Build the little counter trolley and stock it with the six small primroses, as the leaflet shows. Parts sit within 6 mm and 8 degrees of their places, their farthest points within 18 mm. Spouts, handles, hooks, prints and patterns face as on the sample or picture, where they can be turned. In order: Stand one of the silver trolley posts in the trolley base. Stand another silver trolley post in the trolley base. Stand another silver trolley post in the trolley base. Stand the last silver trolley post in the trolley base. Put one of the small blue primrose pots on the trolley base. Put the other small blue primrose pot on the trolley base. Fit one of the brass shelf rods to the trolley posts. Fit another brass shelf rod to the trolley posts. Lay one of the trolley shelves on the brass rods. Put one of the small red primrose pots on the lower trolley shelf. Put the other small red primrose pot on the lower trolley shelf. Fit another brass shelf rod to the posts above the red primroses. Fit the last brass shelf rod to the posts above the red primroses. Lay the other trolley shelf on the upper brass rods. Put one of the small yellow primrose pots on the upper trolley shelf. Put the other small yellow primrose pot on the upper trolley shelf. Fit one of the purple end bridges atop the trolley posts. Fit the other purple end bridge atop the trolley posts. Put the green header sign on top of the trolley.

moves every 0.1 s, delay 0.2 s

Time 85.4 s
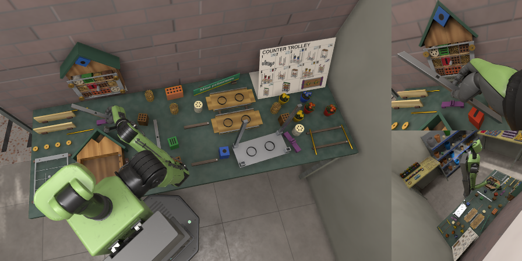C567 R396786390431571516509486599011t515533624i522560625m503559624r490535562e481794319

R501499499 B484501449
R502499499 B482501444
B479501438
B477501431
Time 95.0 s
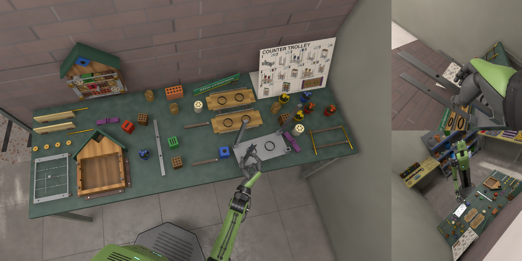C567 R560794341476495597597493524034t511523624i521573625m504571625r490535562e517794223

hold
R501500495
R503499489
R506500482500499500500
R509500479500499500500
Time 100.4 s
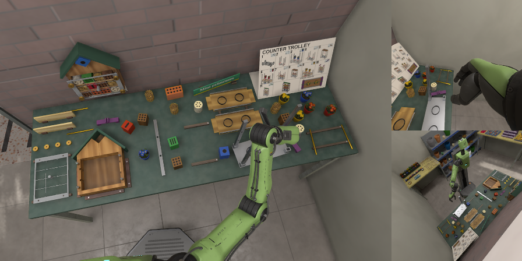C567 R576738356508593536600492499034t511523624i521573625m504571625r490535562e547745283

B492499586
B491499586
R499500500 B492499585
B492499585
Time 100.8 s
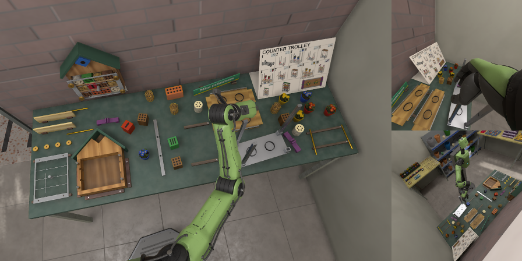C567 R536738380499593537597492524034t511523624i521573625m504571625r490535562e526744302

B492499584
B492499582
B492499579
B493499576
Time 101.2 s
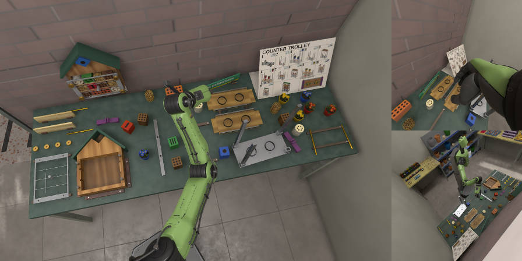C567 R491738392490593536588492547034t511523624i521573625m504571625r490535562e500745314

B493499572
B494499568
B494499564
B494499559
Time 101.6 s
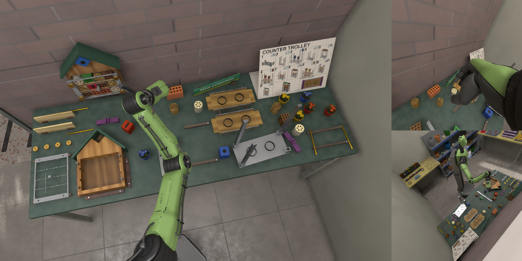C567 R450738394482593533575492565034t511523624i521573625m504571625r490535562e476745320

B495500554
B496500547
R500499500 B496500541
B496500535
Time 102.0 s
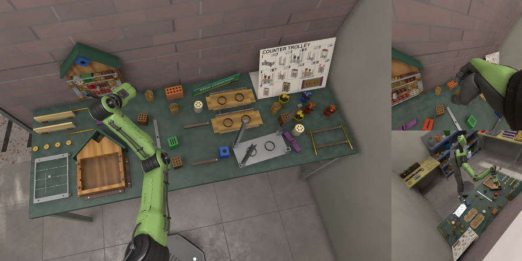C567 R423738390477593530565492576034t511523624i521573625m504571625r490535562e462745321

R501499500 B497500528
B498500521
B499500514
R501500501 B500500507
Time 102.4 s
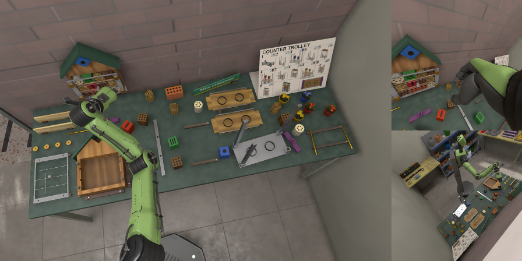C567 R406737385475593527557492581034t511523624i521573625m504571625r490535562e450744320

hold
hold
hold
hold
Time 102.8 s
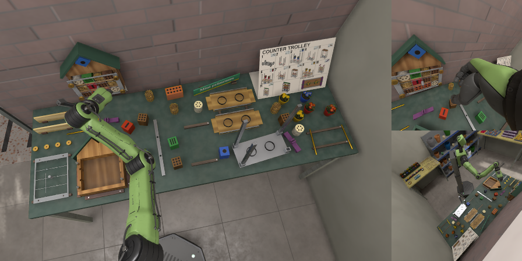C567 R402737384475593527556491582034t511523624i521573625m504571625r490535562e447744320

R502505500499501499500t504501500i502500500m502499500r500503502
R504512500499503499500t504503500m503499500r500505504
R508523501498505498500t504513497i501494499m502495498r500504503
R513532502496507497500t501502500i501499500m501499500r500502502
R517541504495510496500t501509498i500495499m500495499r500501499
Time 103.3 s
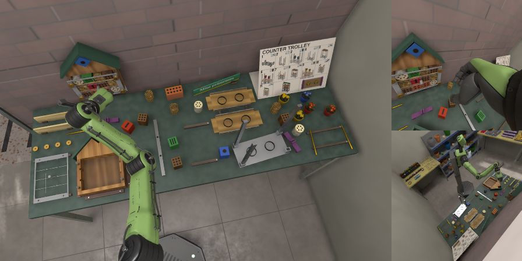C567 R404741384476593527558492581031t514525624i523573625m506570625r490539565e449746319

R520546504494512496500t500493501i500500501m500501501r500500501
R522548503494512495500t500494501r500500501
R524547502494513495500
R525546500494513495500
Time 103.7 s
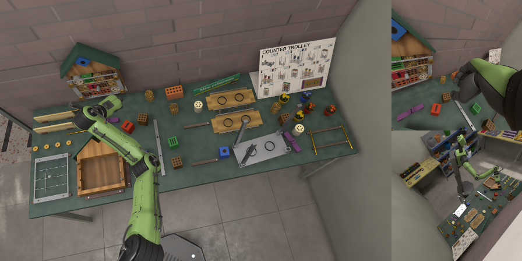C567 R412759385485596522569494572024t515529623i523569625m506567625r490540566e454751317

R525546498494514495500
R525546496494514495500
R526545494494514495500
R527544492495513495500
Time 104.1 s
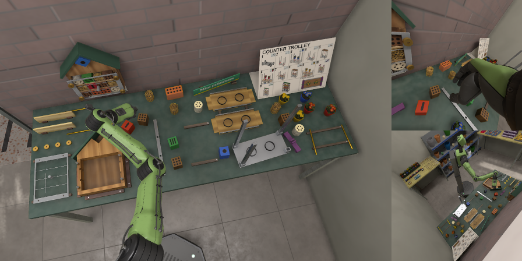C567 R423779385495599515582495557029t515525624i523570626m506569625r490540566e457756315

R527544490495513495500
R528543488496514495500
R527542486497513495500
R526543485497511495500
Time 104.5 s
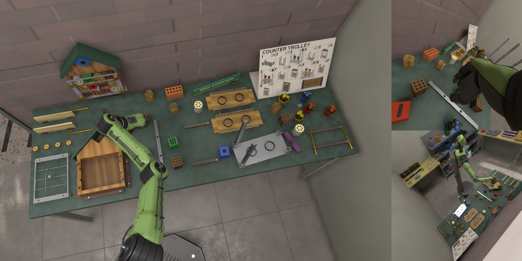C567 R434799381505600507591493540029t515525624i523570626m506569625r490540566e459761312

R524542485498510496500
R519536487500509497500
R514529488500507498500
R510519491500504498500
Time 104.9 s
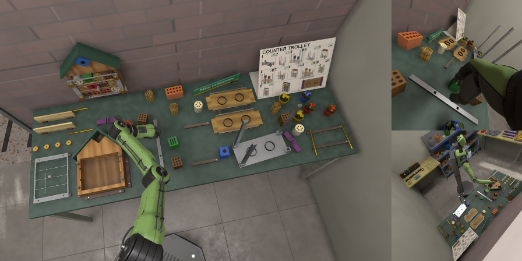C567 R444815375512599502596488526029t515525624i523570626m506569625r490540566e460765309

R505511494500502499500
R502505497
hold
hold
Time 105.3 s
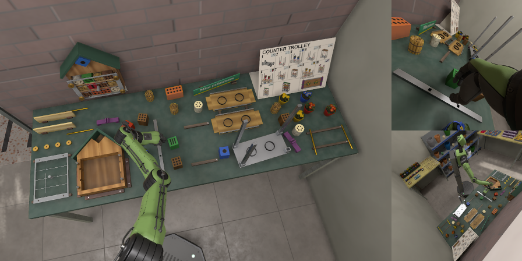C567 R449824371515599502597485519029t515525624i523570626m506569625r490540566e460768306

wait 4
R500504500
R500510500500500501500
R500519500500500502500
R501525500500499503500
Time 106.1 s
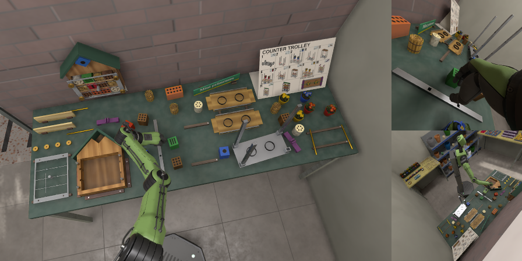C567 R449826371514599501597486519029t515525624i523570626m506569625r490540566e460768306

R501524500500499503500
R500520499500500503500
R500516500500500503500
R500514500
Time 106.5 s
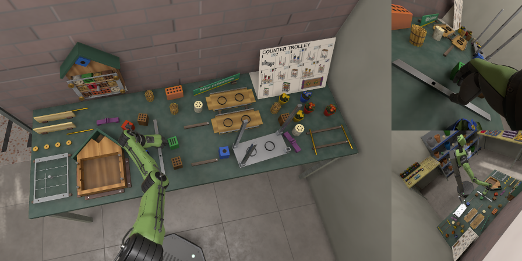C567 R449835371511599501597489520029t515525624i523570626m506569625r490540566e457770305

R500511500500500502500
R500509499
hold
R501505499t501498501
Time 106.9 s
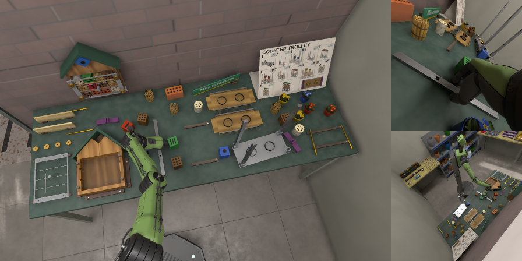C567 R449840371507600501598493520029t514526624i523570626m506569625r490540566e455769304

Rt501497501
Rt502496501
Rt502501501i500495499m500496500
R503503498t502502501i500494500
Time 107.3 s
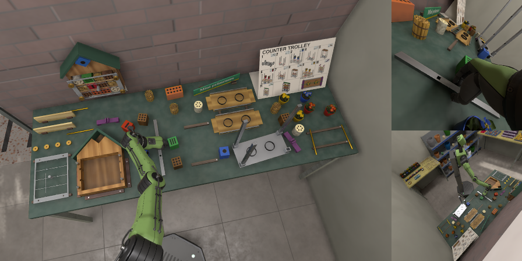C567 R449841371506600502598493520027t513527624i523570626m506569625r490540566e454769305

R503502498i500494500m500495500
R503502498t502503500i500495500m500495500
Rt502504500i500494500m500495500
Ri500494500m500495500
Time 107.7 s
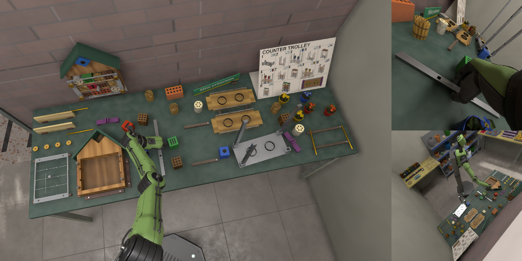C567 R448840371507600502598493520021t513528624i523564626m506565625r490540566e455769305

Rt502505500i500494500m500495500
Rt502501500i500498499m500499500
Rt503516496i499492497m500494497r500500498
Rt505531488i497486494m499488493r500500497
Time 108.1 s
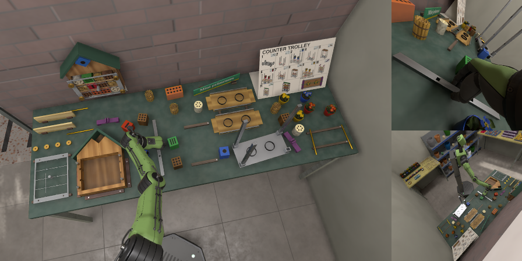C567 R448840371507600502598493520015t513529625i524559626m506559626r490540566e455769305

Rt507541480i496481491m499483490r500500497
Ri496481491r500500497
Ri497479491m498482491r500500497
Rt506539481r500500497
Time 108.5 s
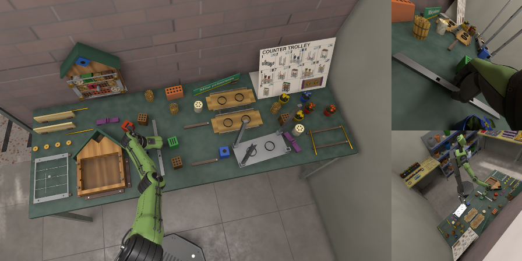C567 R448841371507600502598493520012t514531624i522558625m509558624r490540563e455769304

Rr500500497
Rm497482490r500496501
hold
hold
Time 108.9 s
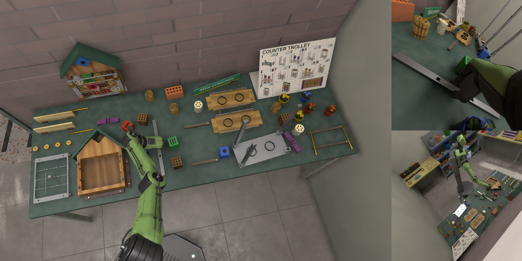C567 R449841371507600502598493520011t513532624i520558626m508558625r490540560e455770304

Rm502481490
Rr500499500
hold
hold
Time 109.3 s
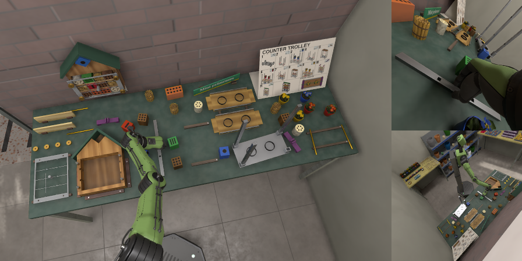C567 R449841371507600502598493520011t512532624i520558626m505558625r490536562e455770304

hold
hold
hold
R502496499500500499500
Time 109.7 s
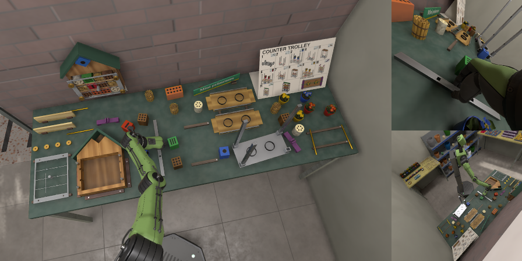C567 R449841371507600502598493520011t513532624i520558626m507558625r490535562e455770304

R501491499500500498500
R501482500500500497500
R500476499500500496500
R500472499500500496500
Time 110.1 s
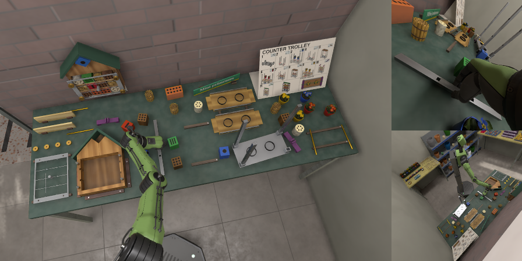C567 R449837371510600501598490520011t513532624i520558626m507558625r490535562e457770304

R499471500500500497500
R500477500500501497500
R500486499
R500493499
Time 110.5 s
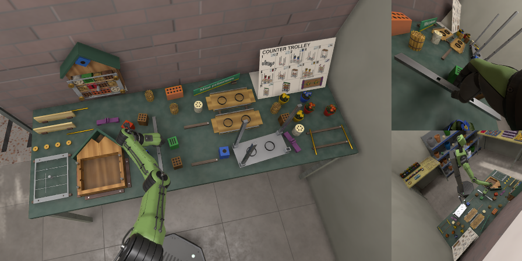C567 R449826371514599502597486519011t513532624i520558626m507558625r490535562e460768306

hold
hold
hold
R500500500
hold
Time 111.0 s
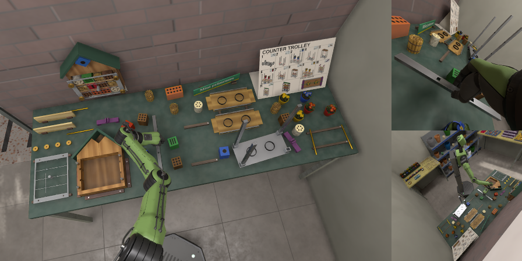C567 R449824371515599501597485519011t513532624i520558626m507558625r490535562e460768306

hold
R497496501501498501500
R494491503502497501500
R488483505504495502500
R482476507506492504500
R476469507508489505500
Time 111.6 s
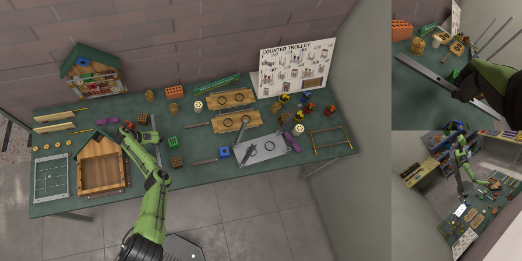C567 R447822372514599504597486522011t513532624i520558626m507558625r490535562e461768306

R473464505510488506500
R472462502510488506500
R471462500510488506500
R471461497509488507500
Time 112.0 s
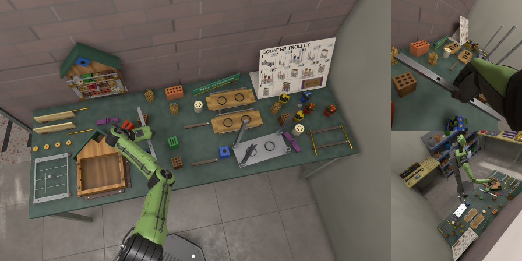C567 R435806375504598520592489537011t513532624i520558626m507558625r490535562e466766307

R472462494509488507500
R473461492510488507500
R474461489510487507500
R474461486509487507500
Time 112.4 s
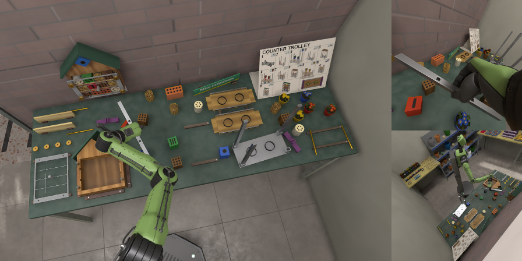C567 R423790374490594534585491552011t513532624i520558626m507558625r490535562e468764309

R475462484509488507500
R477462482509488507500
R478462480509488508500
R480463478509488508500
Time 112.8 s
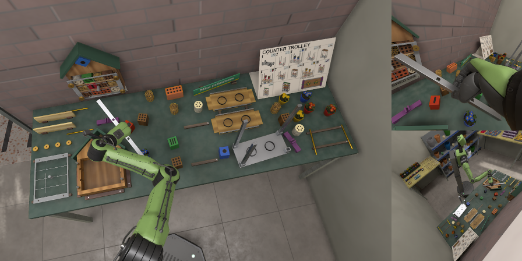C567 R412773368474586543575490565011t513532624i520558626m507558625r490535562e470762310

R481463477509488508500
R483464476509488508500
R485466476509489508500
R489472478507491506500
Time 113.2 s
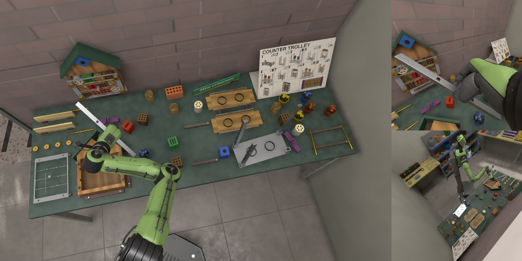C567 R403756359456576549564488576011t513532624i520558626m507558625r490535562e471760311

R492478482505493505500
R494485488504495504500
R496491492
R499496496501499501500
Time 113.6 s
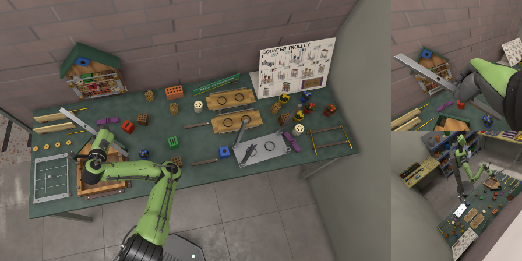C567 R398746352445568550556486581011t513532624i520558626m507558625r490535562e472759312

hold
hold
hold
B495500493
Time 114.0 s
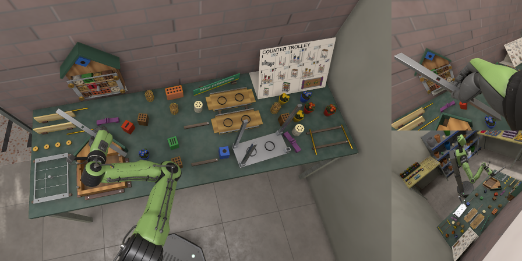C567 R398745351444567550556486582011t513532624i520558626m507558625r490535562e472759312

B487500480
B477501464
B468501450
R505498498 B461502440
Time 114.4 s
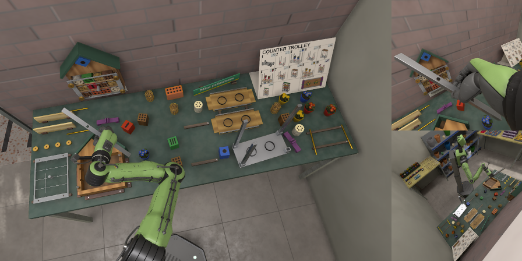C567 R410746352447567552560485579011t513532624i520558626m507558625r490535562e482759309

B456503432
B453503427
B452503428
R500499499 B453503429
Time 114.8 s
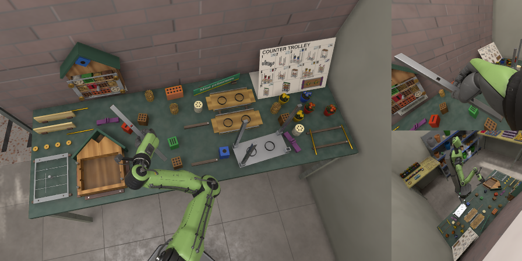C567 R458746348459567562574485565011t513532624i520558626m507558625r490535562e520759292

B457503433
B462503441
B468502452
B477501466
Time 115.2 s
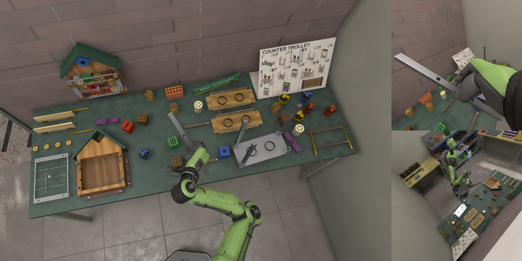C567 R505745334472567569586486549011t513532624i520558626m507558625r490535562e554759268

R497500501 B486501480
B495501491
R497500502 B502501492
B507501482
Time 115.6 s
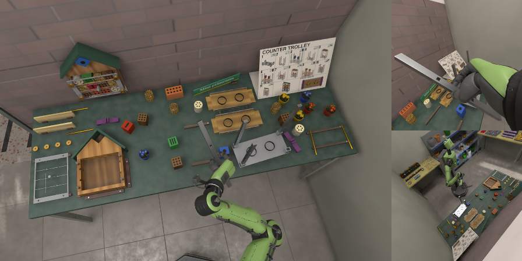C567 R520745327477566571589486543011t513532624i520558626m507558625r490535562e564759257

B510500468
B513500456
R502500499 B516500447
B519500438
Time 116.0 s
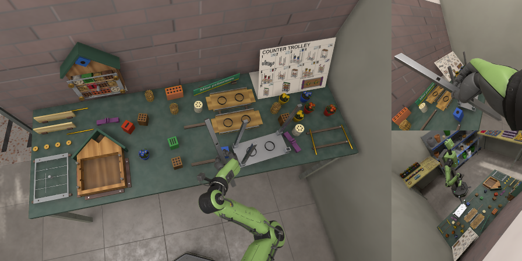C567 R528745328481567572592486537011t513532624i520558626m507558625r490535562e567759256

B521499430
B523499423
B525499419
B526498417
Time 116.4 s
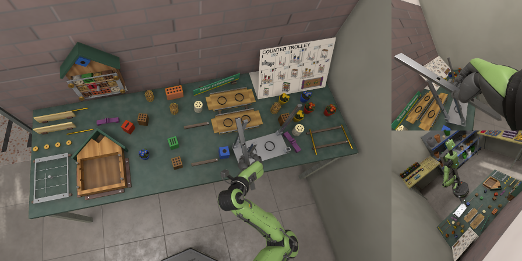C567 R557745326497567574597485518011t513532624i520558626m507558625r490535562e581759246

R500500500 B525498415
B525498417
B524498421
B523498426
